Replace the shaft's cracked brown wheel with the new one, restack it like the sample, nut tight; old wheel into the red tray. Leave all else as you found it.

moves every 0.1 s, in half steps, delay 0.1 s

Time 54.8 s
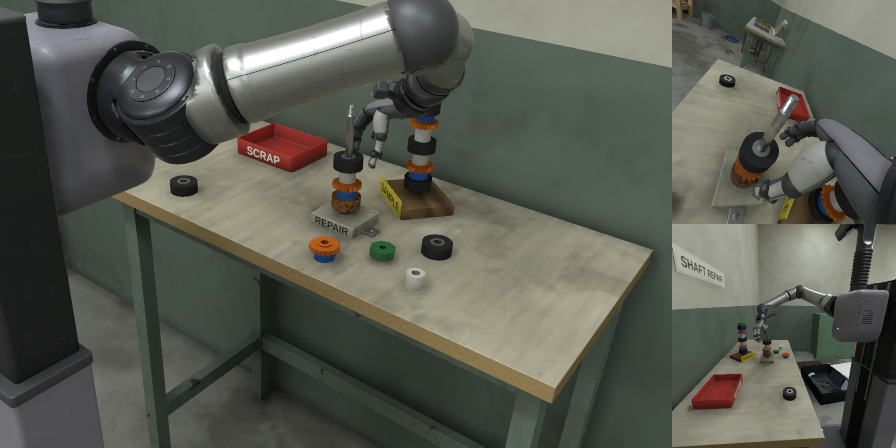C529 R514615522469594486461500592064t512501605i520577605m505577605r492534555e523545443

hold
hold
hold
hold
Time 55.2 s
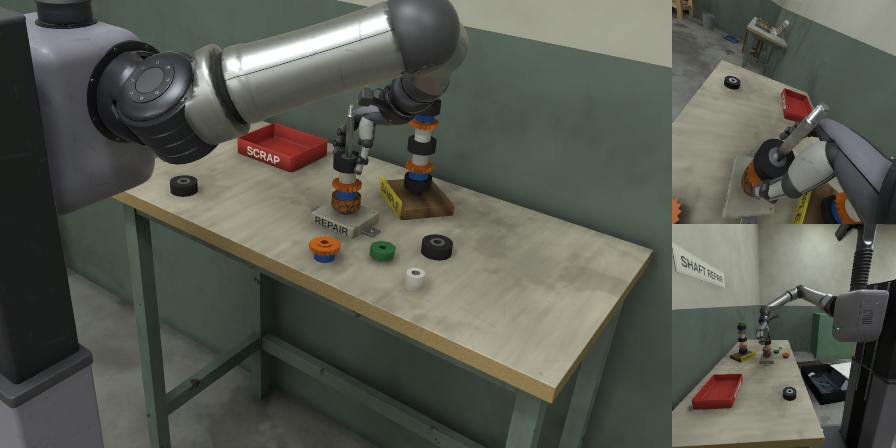C529 R510617521469594487461500592064t512501605i520577605m505577605r492534555e523545441

R498498499t500504500i500495500m500496500
R498496499t500511500i500488500m500488500
Rt500511500i500488500m500488500
R498498499t500511500i500488500m500488500
Rt500498500i501500500m500498500
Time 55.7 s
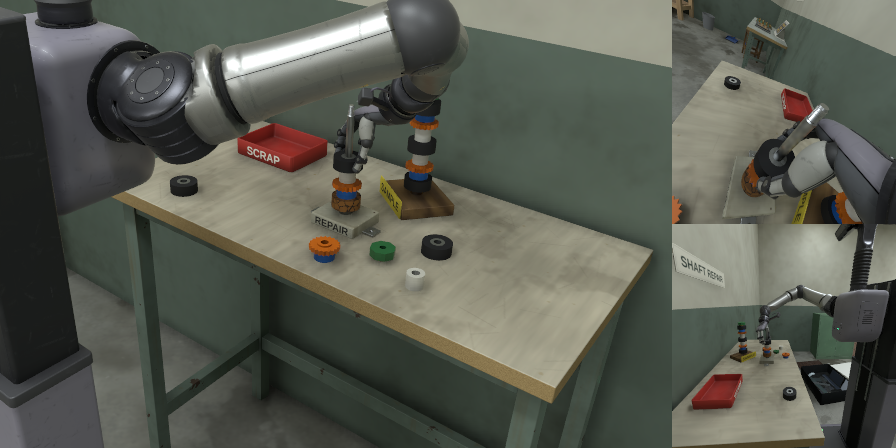C529 R510617521469594487461500592046t512509605i520568605m505568606r492534555e523545441

R498496499t501503500i500499500m500499499
R498474499t501509499i499498499m500498498r500500498
R498446499t501513499i499495500m500496499
R497414501t501511499i499495499m500495499r500500497
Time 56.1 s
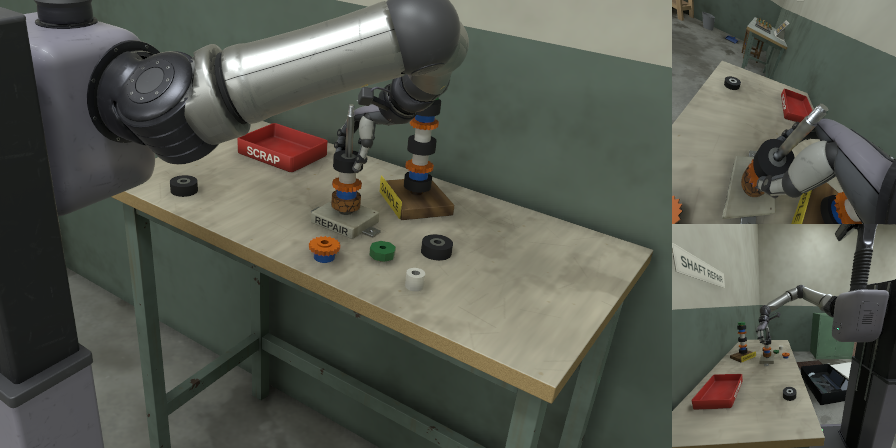C529 R510616521468594486461500592045t512509605i520567605m505567605r492534555e523544441

R497394501t501512499i500493499m500493499
R497388501i500492499r500500498
R498392499r500500498
R498422499t500512499r500500498
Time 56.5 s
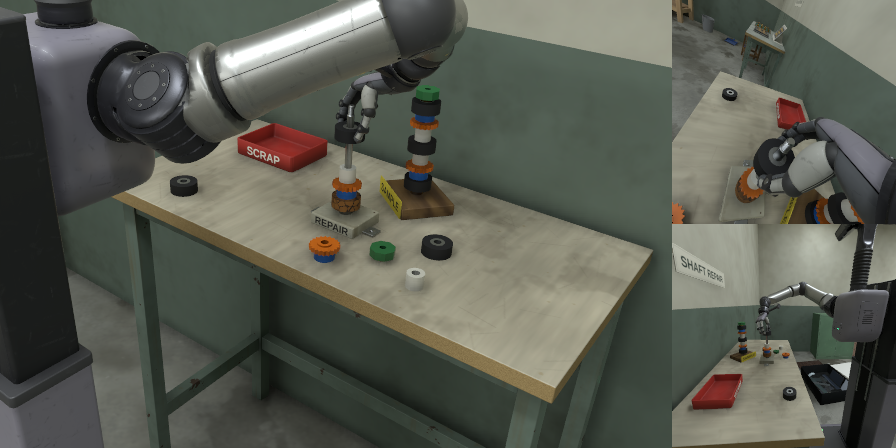C529 R510602521468594487461500592044t513510605i520566605m505566605r492534552e521538438

hold
Rr500500498
hold
hold
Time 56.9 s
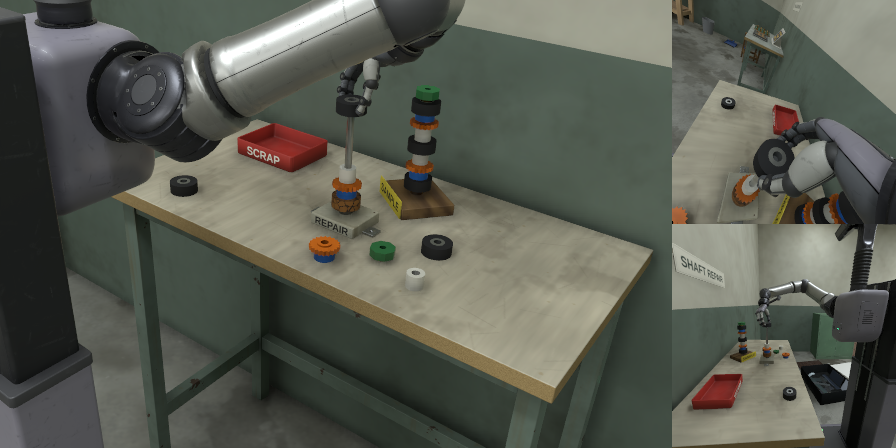C529 R510593521469594487461500592044t512509605i520566605m505566605r492534550e519535436

Ri499494499r500501499
R498494499
R498480499
R496464499
R485458495r500501499
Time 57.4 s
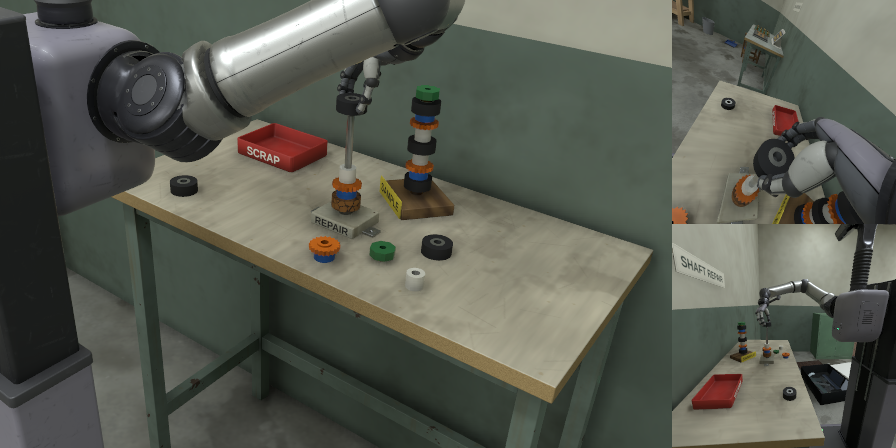C529 R510592521468594487461500592044t512509605i520566605m505566605r492535548e519535436

R468466488
R446494477
R428528467e500506460
R427566465
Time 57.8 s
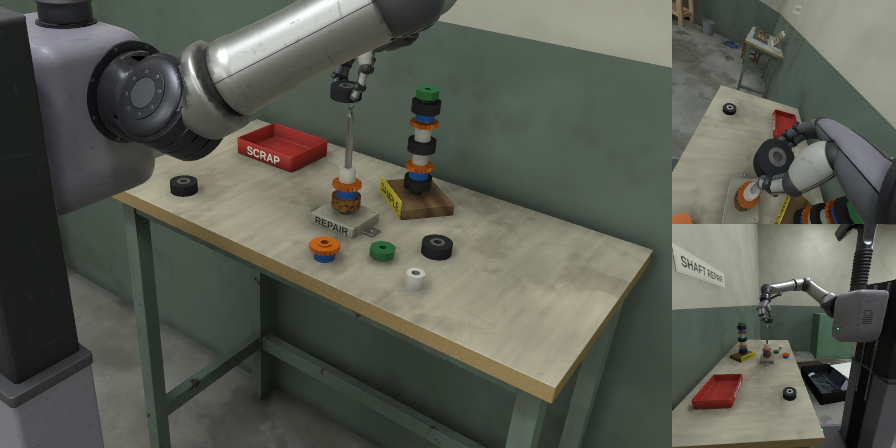C529 R507587519469594487461500592044t512509605i520566605m505566605r492536547e517533434

R432594468
R441614473
R446622477
R449626476
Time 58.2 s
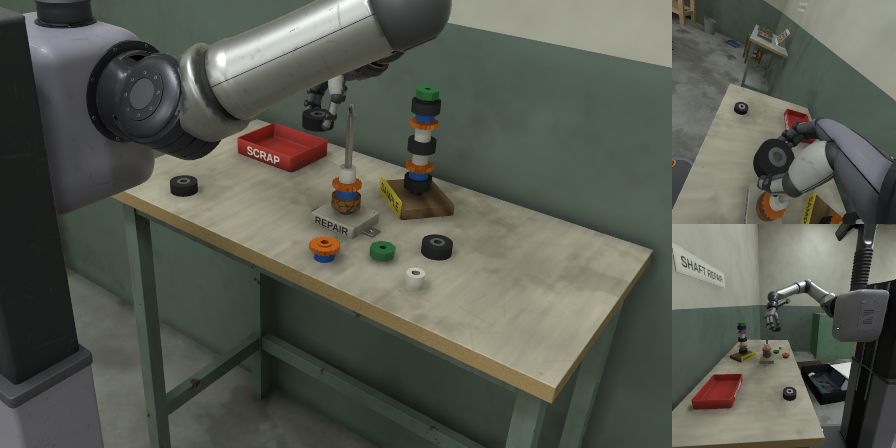C529 R496599514469594487461500592044t512509605i520566605m505566605r492536547e518536430

R451626476
R455628478
R458628481
R469624486
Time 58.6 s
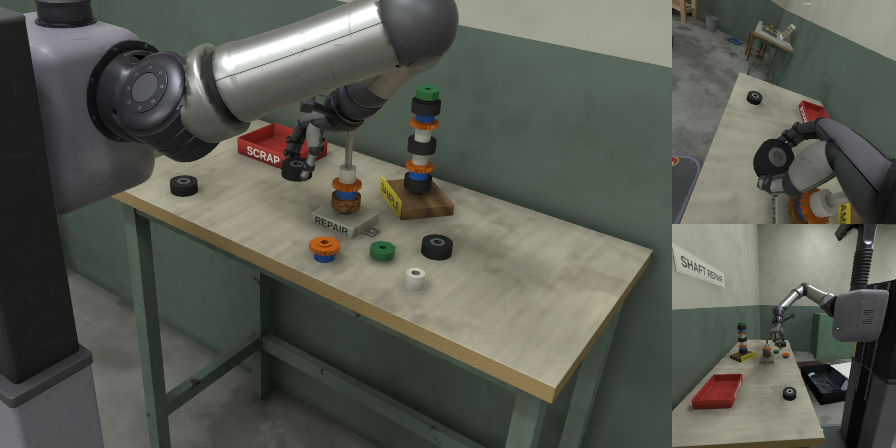C529 R489620511468594486461500592044t512509605i520566605m505566605r492536547e521541434

R478616491
R489594495
R494570498
R496540499
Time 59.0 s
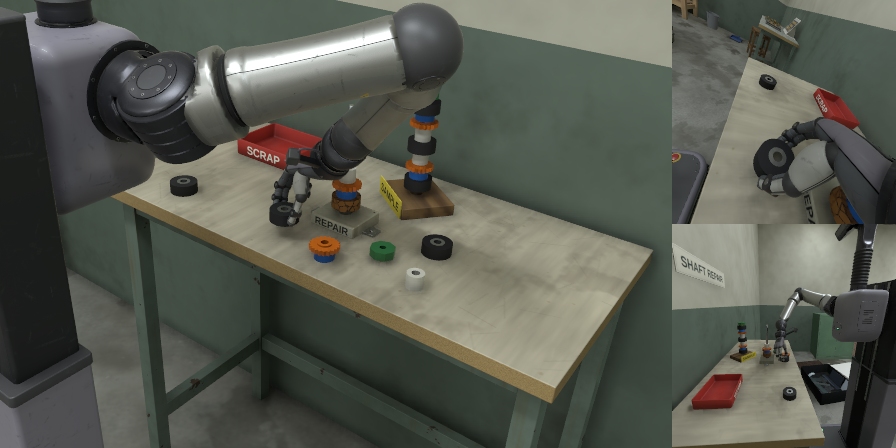C529 R485639509468594486461500592044t512509605i520566605m505566605r492536547e525550441

hold
hold
hold
R498500499
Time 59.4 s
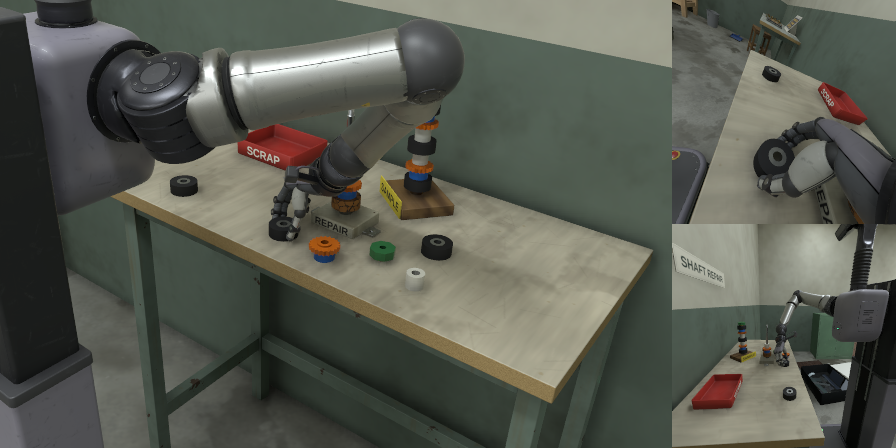C529 R484644509468594487461500592044t512509605i520566605m505566605r492536547e526553443

hold
Rt501509499i499495499m500496499
Rt500503500i500498500m500499500
Rt500499500i500501500m500501500
Rt500498500i500502500m500502500
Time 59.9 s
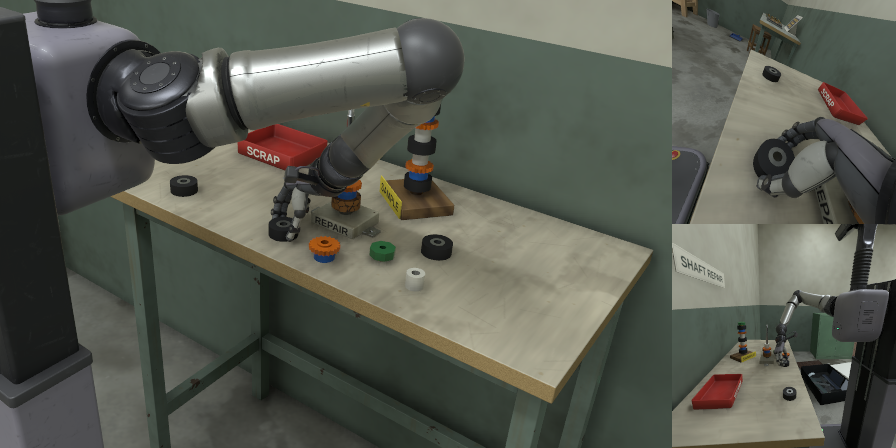C529 R484644509469594487461500592045t513509605i520566605m505566605r492536547e526553443

R497494501t500497500i500503500m500503500
R497468501t500496500i500504500m500504500
R497432501t500495500i500507500m500508500r500499504
R498398499t500497500i500506500r500498505
R498376499r500498505
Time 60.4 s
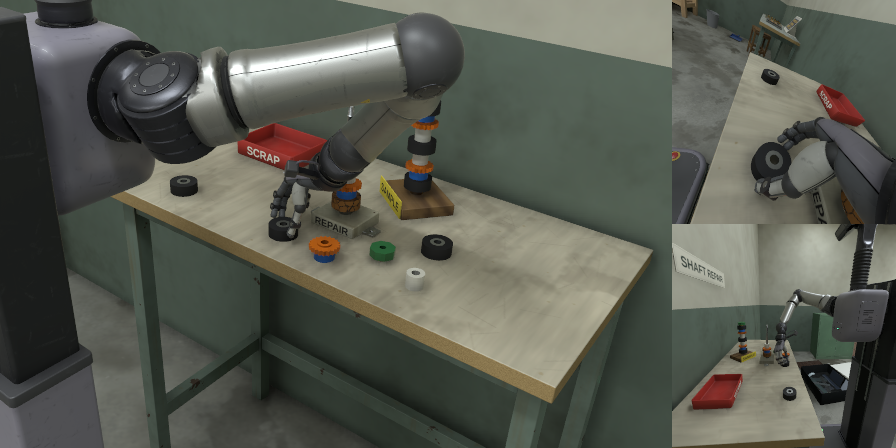C529 R484640509468594487461500592054t513504605i520571605m505571605r492535548e525550442

R498366499r500499504
R498360499r500500503
R498358499e467448439
R501358503e467458444
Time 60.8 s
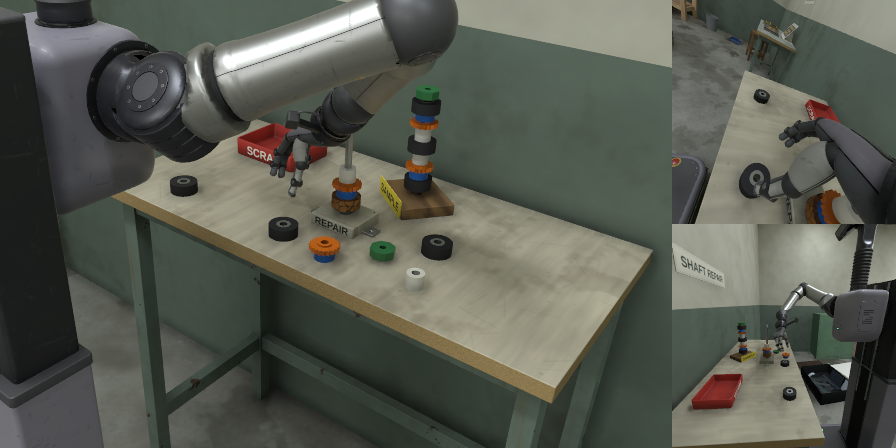C529 R485620509469594487461500592060t513503605i520575605m505575605r492533554e520539434

R513360506r500500501e471466451
R527366515e476472469
R552384527e488482492
R578410539
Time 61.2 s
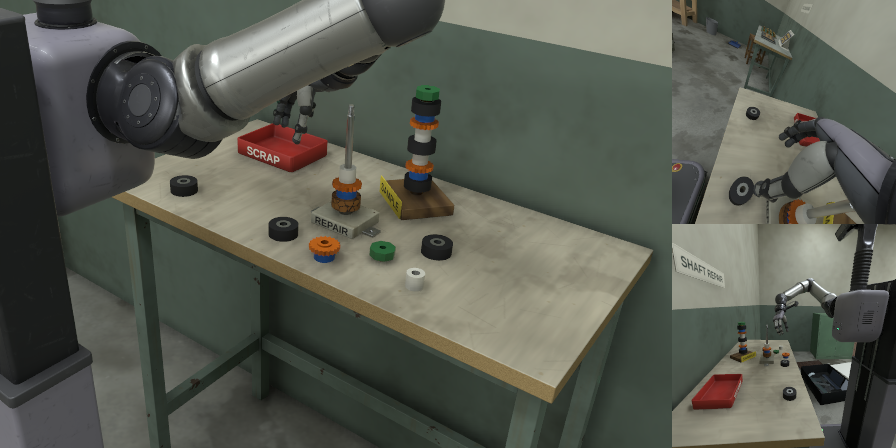C529 R486598510469594487461500592060t513503605i520575605m505576605r492534555e515532426

R600450550
R609492555
R600540550
R582580540
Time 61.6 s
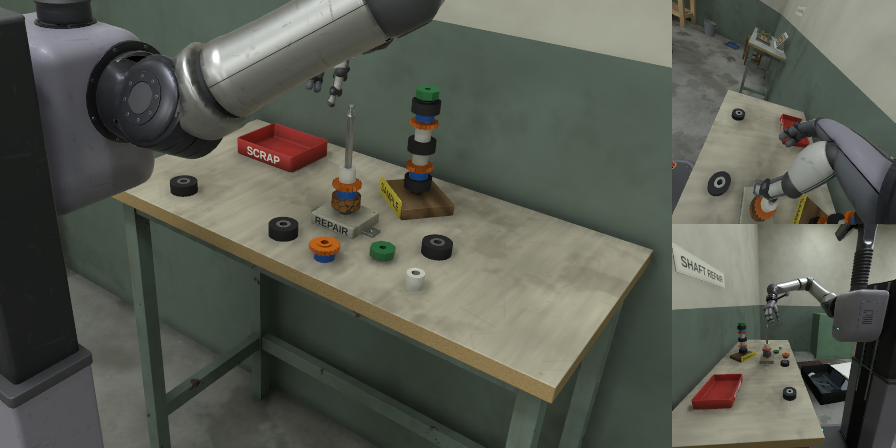C529 R501587516468594487461500592060t513503605i520575605m505576605r492534555e516532430

R554610527
R533626516
R513628506
R500620500
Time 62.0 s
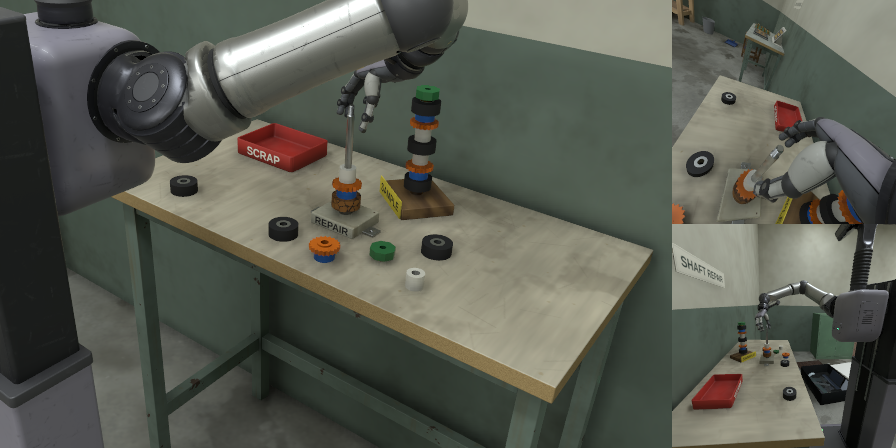C529 R512602522468594486461500592060t513503605i520575605m505576605r492534555e521538439

R489602495
R483580493
R485552493
hold
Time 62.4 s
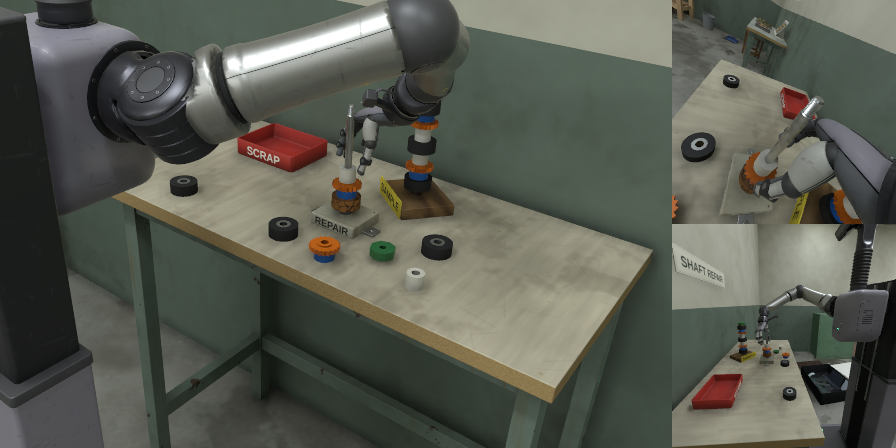C529 R511619521468594486461500592060t513503605i520575605m505576605r492534555e523545442

hold
hold
hold
hold
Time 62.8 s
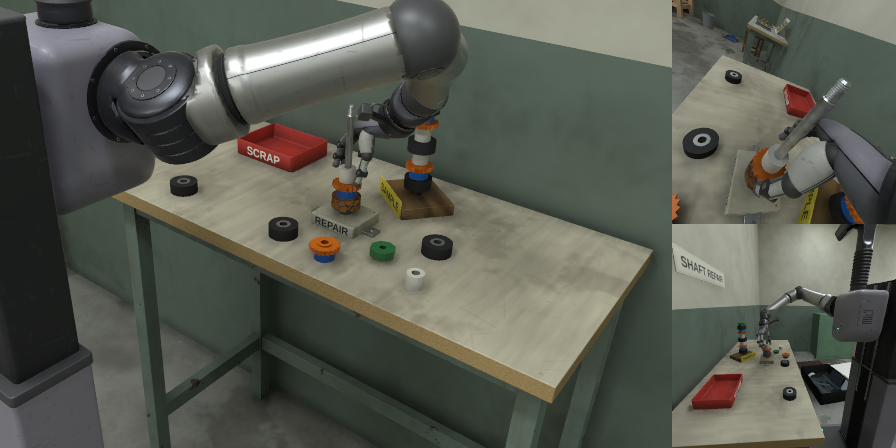C529 R510623521469594487461500592060t513503605i520575605m505576605r492534555e524546443

Rt500508500i500490500m500492500
R497496501t500511500i500487500m500488500
Rt500511500i500487500m500488500
Rt500510500i500488500m500488500
Rt500510500i500488500m500488500
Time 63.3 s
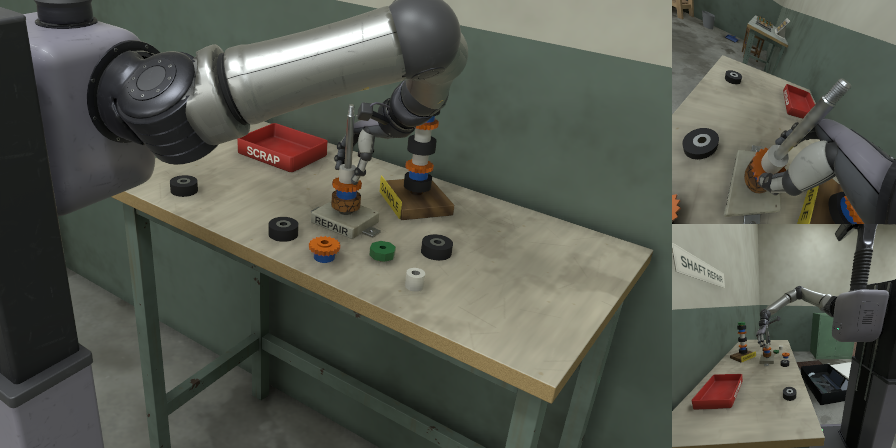C529 R510623521468594487461500592037t513513605i520562605m505564605r492534555e524546443

Rt500510500i500490500m500488500
R498500499t500511500i499495500m500495500
Rt500501499i499498499m500499499
Rt501506498i499496498m500498498r500500499
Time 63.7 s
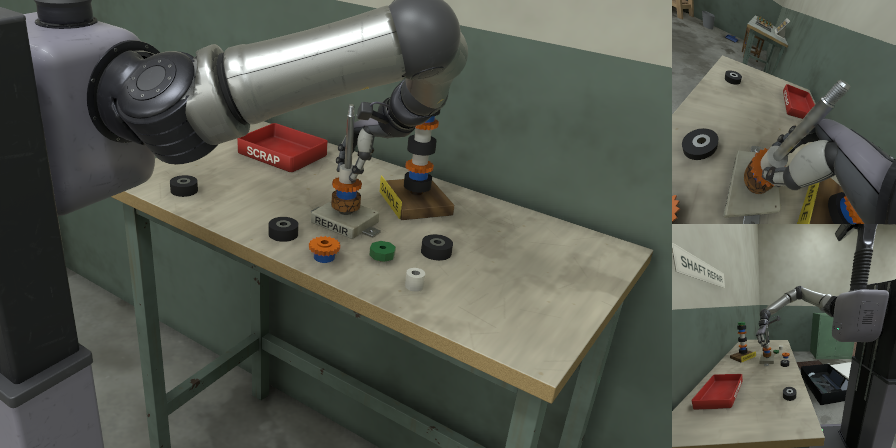C529 R510622521469594487461500592021t512520606i520554606m505554606r492534555e524546443

R498496499t501509497i499494498m500495498r500500498
R498468499t501512497i499493498m500494498r500500497
R498430499t501511497
R497394501t501511497i499492498r500500498
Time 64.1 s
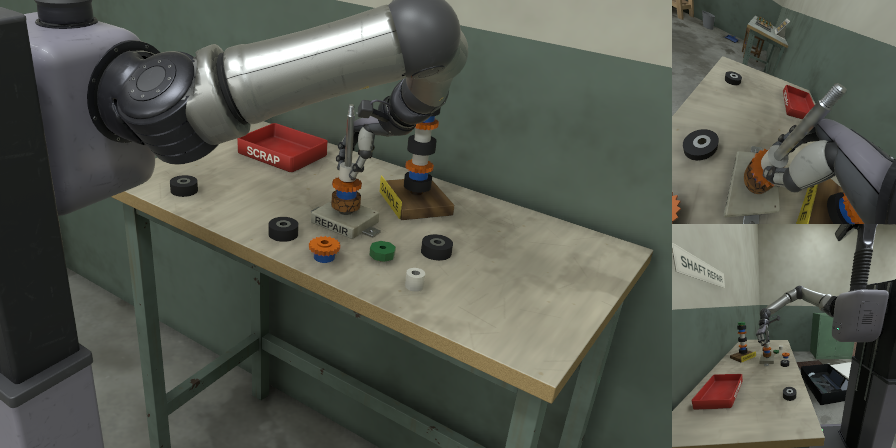C529 R510621521468594486461500592021t513521604i520554605m505554605r492534553e524546442

R497370501r500500498
R498362499r500500498
R496368499
R496404499r500500498
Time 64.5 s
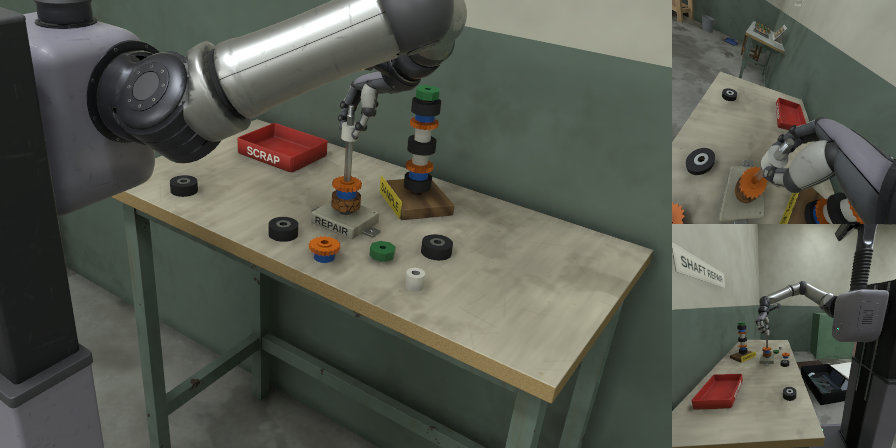C529 R510601521469594487461500592020t512521604i521554605m505554605r492534551e520538439

R498444499
hold
Rr500501498
hold
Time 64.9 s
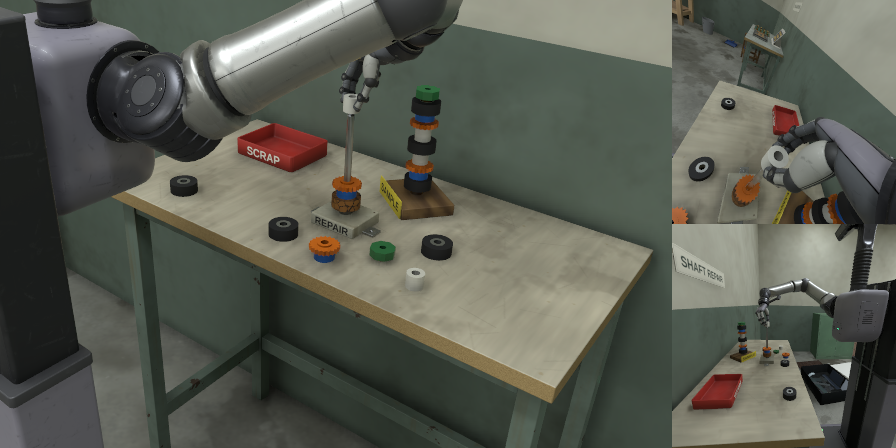C529 R510592521469594487461500592020t512521604i521553605m505554605r492534549e518534437

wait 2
Rr500501499
R497490501
R497474501
R490464497
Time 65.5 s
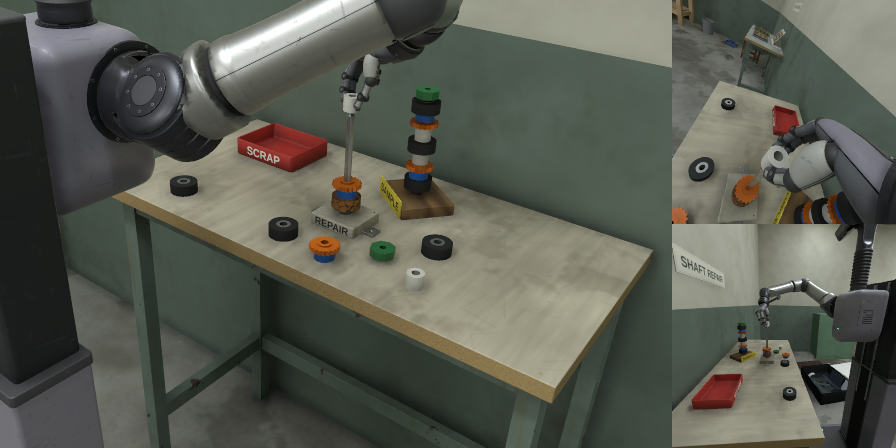C529 R510592521468594487461500592020t512521604i521553605m505554605r492535547e518534437

R478468491
R458496481e498500472
R434534469
R418568460
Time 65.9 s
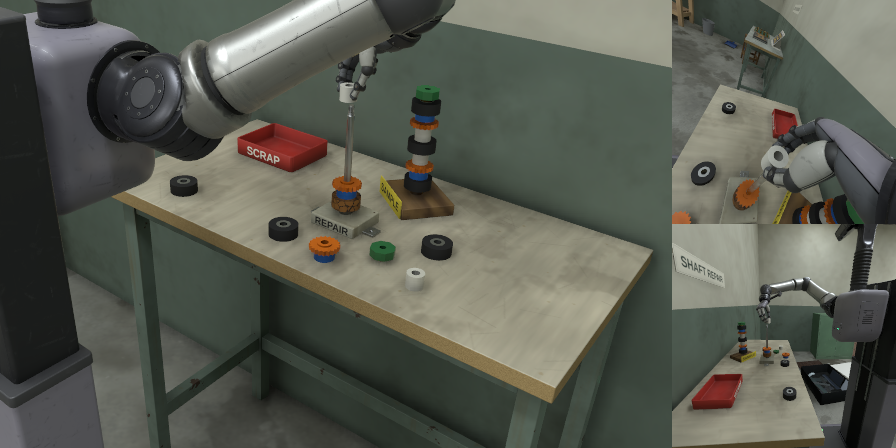C529 R508587520469594487461500592020t512521604i521553605m505554605r492536547e517532435

R409590457
R412606458t503512498r500501500
R420616462
R432624468
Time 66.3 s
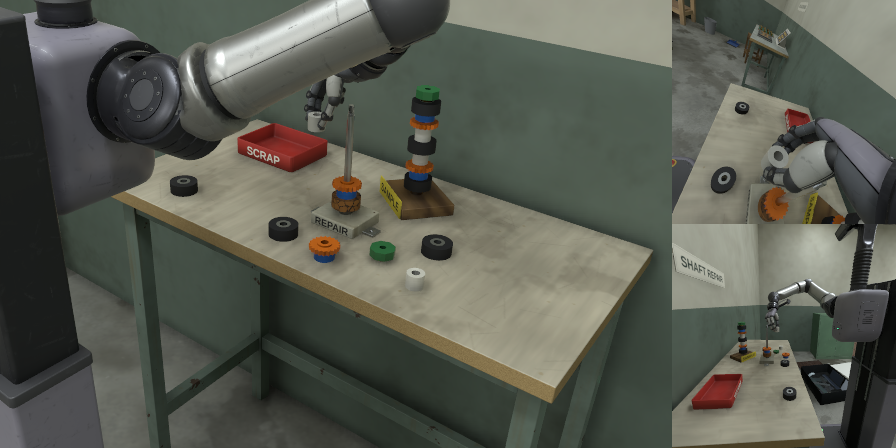C529 R495600514469594487461500592020t512521604i521553605m505554605r492536547e518535430

R449628476
R463630484
R478630491
R487616494
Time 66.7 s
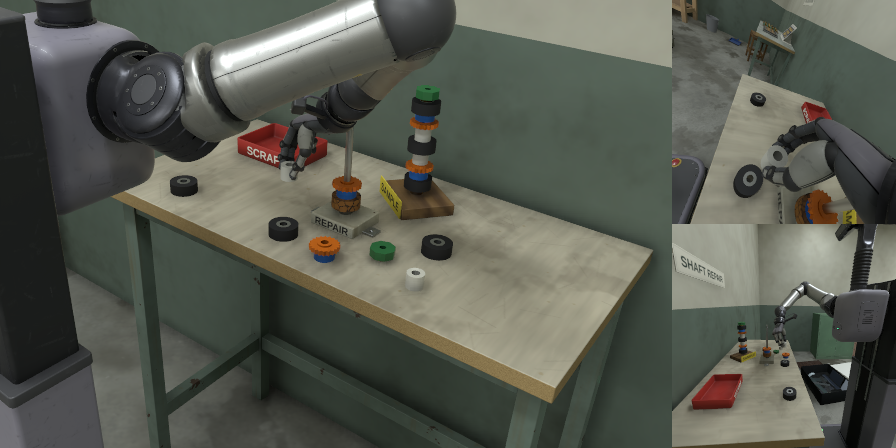C529 R486620510468594486461500592021t513520605i521554605m505553605r492537547e521539434

R493594496
R497564497
R496534499t500512497
hold
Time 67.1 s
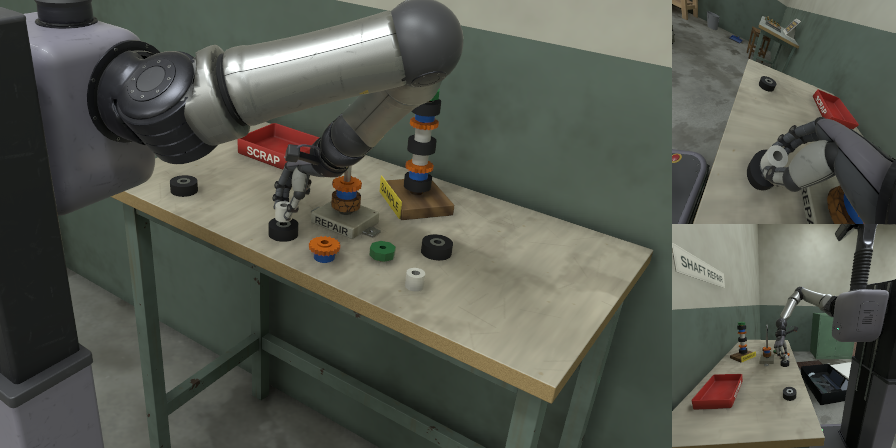C529 R484636509468594486461500592020t513520605i521554605m505553605r492537547e524548440

R497504501
hold
hold
hold
Rt501506499i499496499m500497499
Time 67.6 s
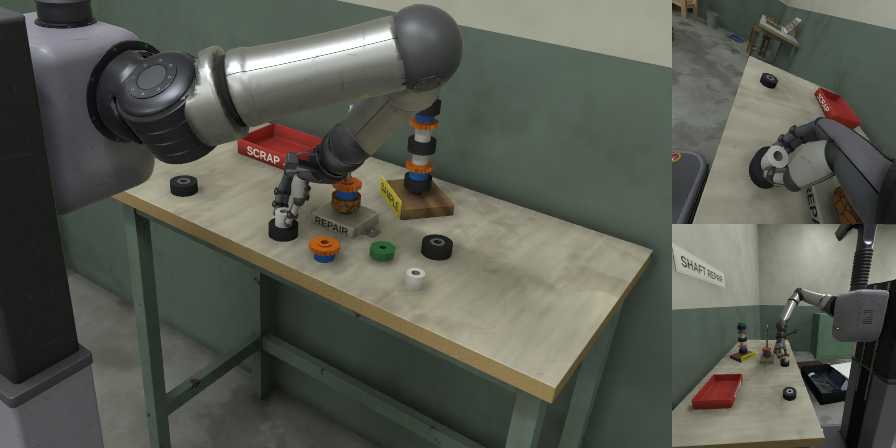C529 R484638509468594487461500592020t513521605i521553605m505554605r492537547e525549441

R498498499t500500501i500499500m500499500
Rt500498500i500502500m500502500
R498494499t500498500i500503500m500503500
R498468499t500497499i500504500m500504500
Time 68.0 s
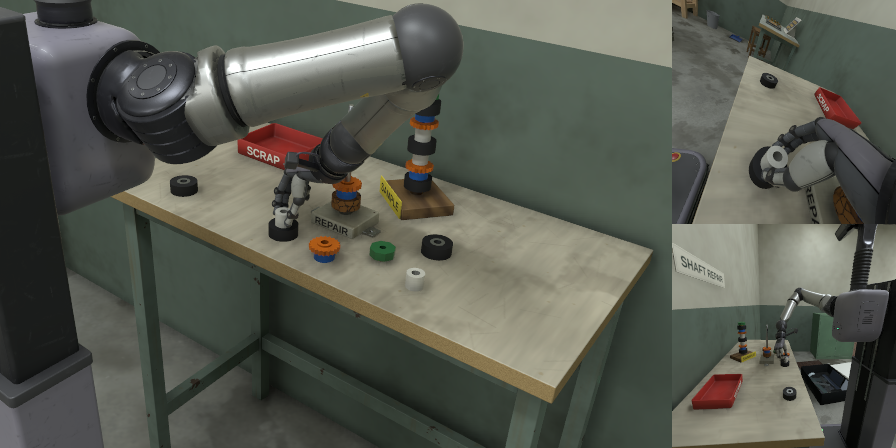C529 R484638509469594487461500592024t512518605i521555606m506555605r492537547e525549441

R497434501t500493499i500509500m500509500r500499502
R497398501t500486500i500516500m500516500r500499504
R497376501t500487500i499517500m500517500r500499504
R498366499r500499505
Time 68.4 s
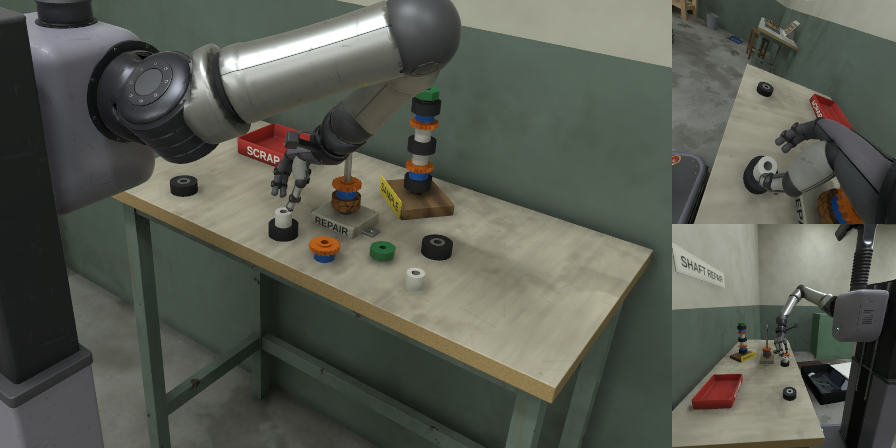C529 R484628509469594487461500592046t512509605i521567606m506567605r492536549e523544438

R498360499r500499504
R502360501r500499504
R509360505
R527368515
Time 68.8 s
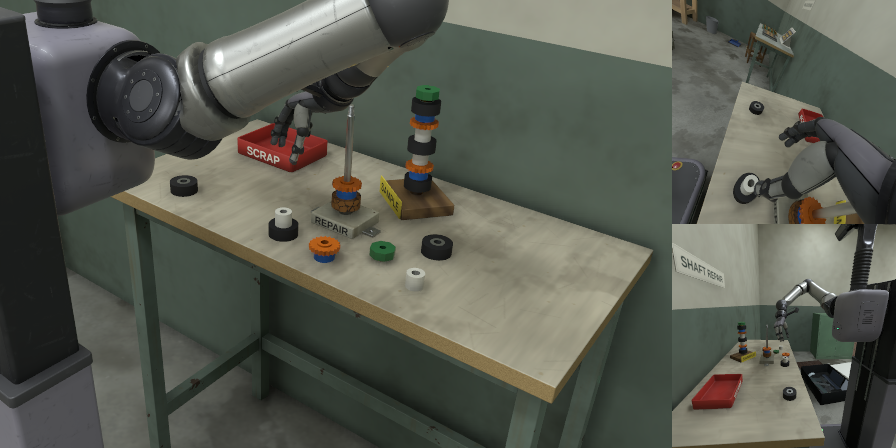C529 R485606509469594487461500592060t512503605i520576606m506575605r492534554e517534429

R551380526
R578410539
R598446549
R605494554
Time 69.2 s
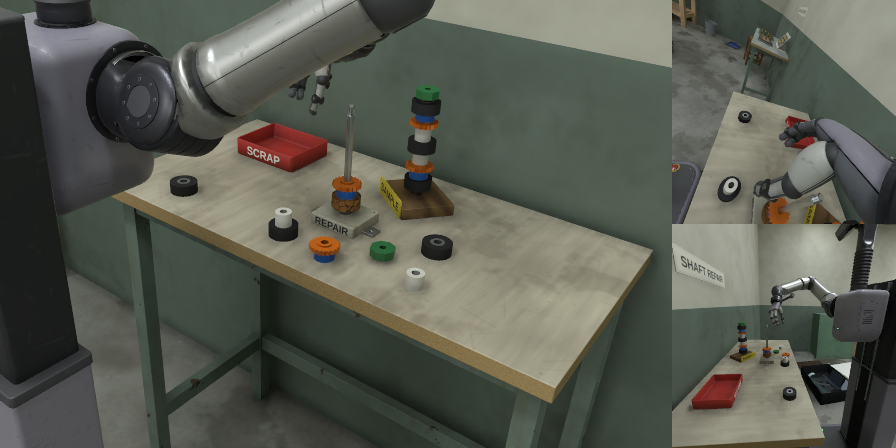C529 R494588513469594487461500592060t512503604i520576606m506576605r492534555e514530426

R601538552
R581580542
R560608529
R535626517
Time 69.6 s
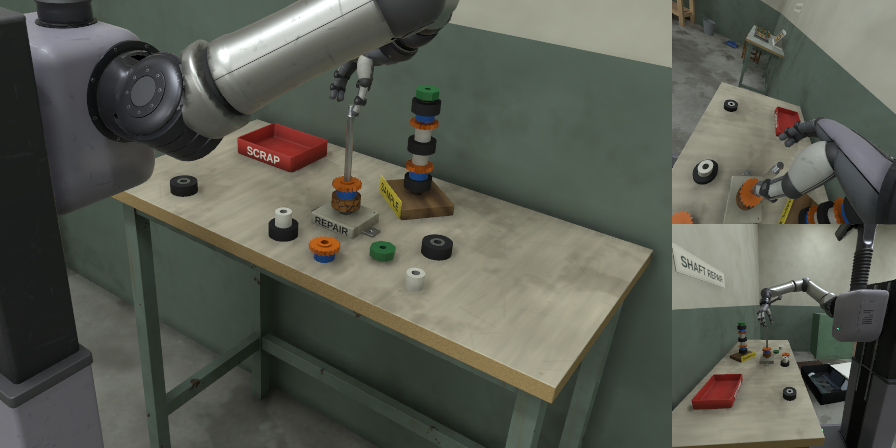C529 R509594520468594486461500592060t512503604i520576606m506576605r492534555e518533436

R517634507
R502630501
R494620498
R487602496
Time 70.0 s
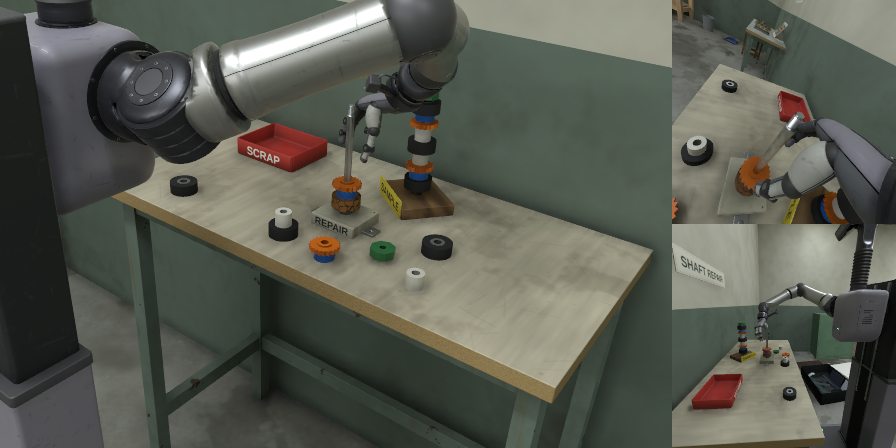C529 R512615522468594486461500592060t512503604i520576606m506576605r492534555e522542442

R483580493
R485552493
hold
hold
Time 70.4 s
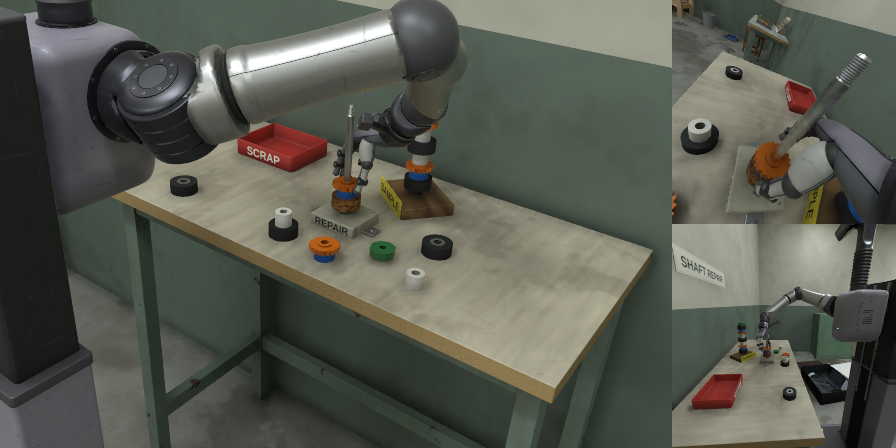C529 R510627521468594486461500592060t512503604i520576606m506576605r492534555e524548445

hold
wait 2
Rt500508500i500493500m500492500
R497496501t500512500i500489500m500488500
Rt500512500i500490500m500488500
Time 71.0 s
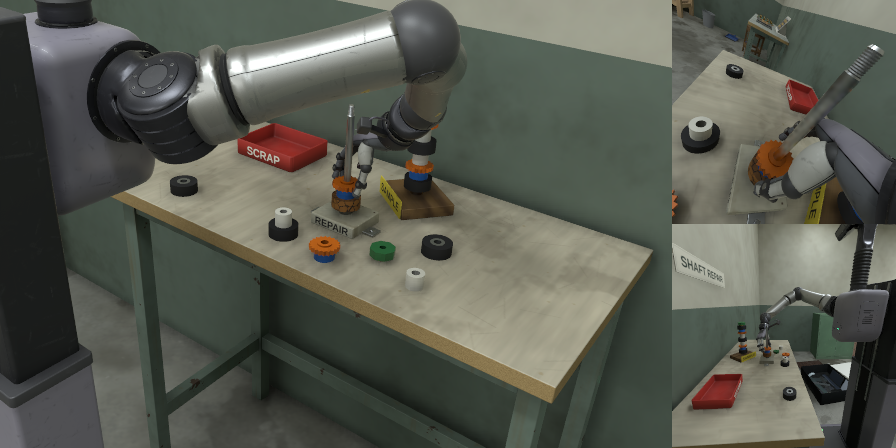C529 R510628521468594487461500592058t512504605i520574606m506574605r492534555e524548445

R497498501t500511500i500489500
Rt500501500i500500499m500499500
R498496499t501506499i500499499m500497499r500500499
R498474499t501511498i499497499m500495498r500500497e499494489
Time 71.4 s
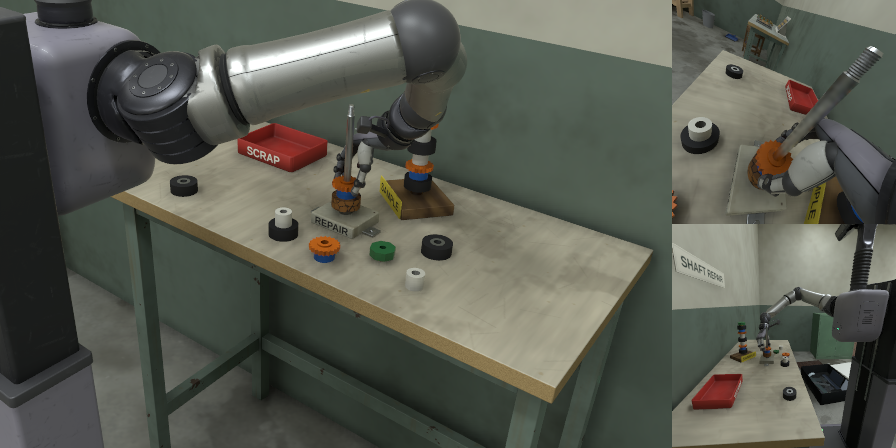C529 R510628521468594487461500592044t512510605i520566606m506566606r492534555e524548445

R498448499t501512498i499495499
R497416501t501513499i499493500m500493499
R496396501r500500498
R496382501r500500498
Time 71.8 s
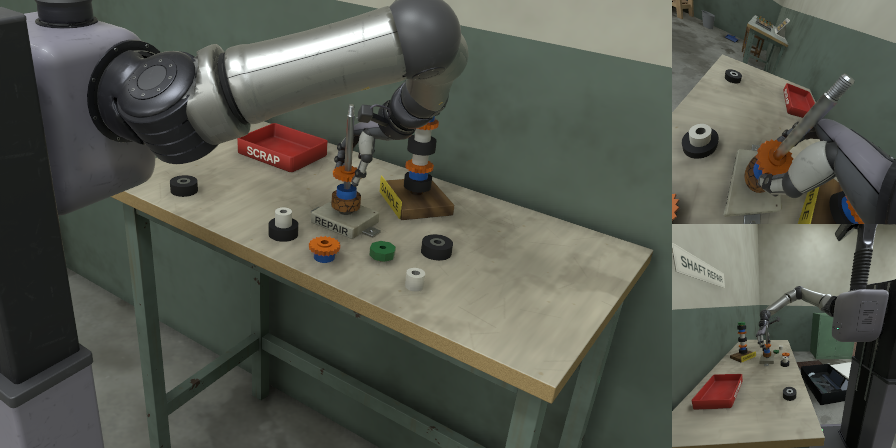C529 R510622521469594487461500592043t513511604i520566605m506566605r492534552e524546443

R496378499i500494499r500500498
R498380499
R498390499r500500498
R498422499
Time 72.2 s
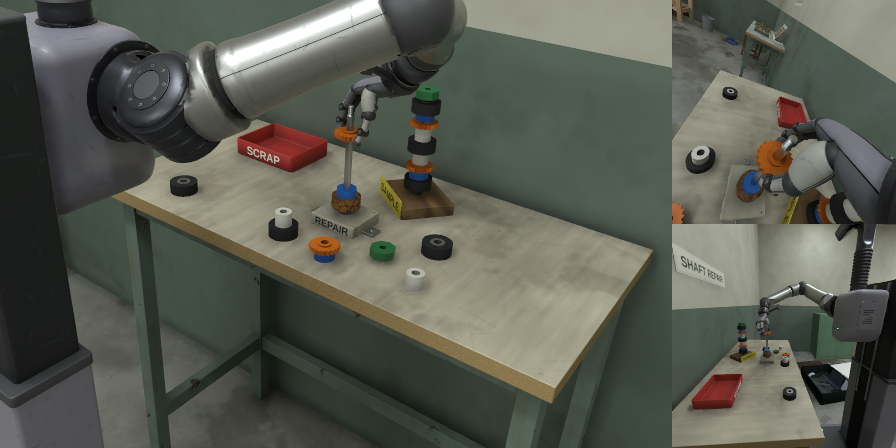C529 R510603521469594487461500592042t513510605i520566605m506565606r492534550e520538438

R496456499
Rr500501498
hold
R497498501
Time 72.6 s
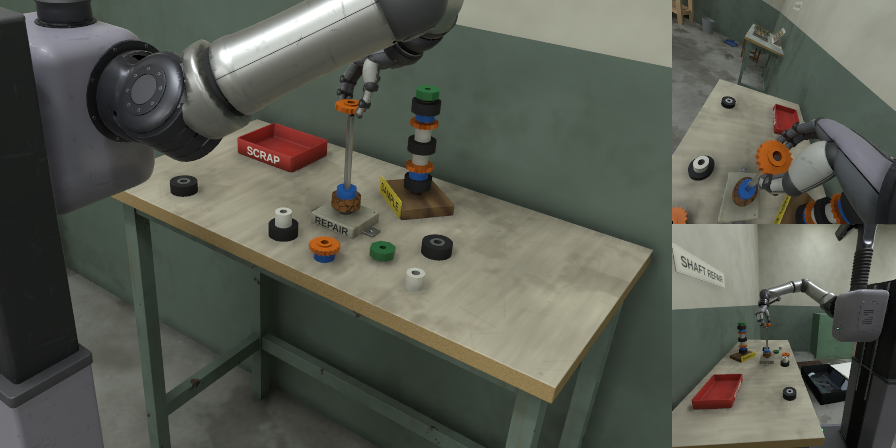C529 R510594521469594487461500592042t513510605i520566605m506565606r492534548e518534437

hold
R497496501
R497482501
R496466499
R485458493
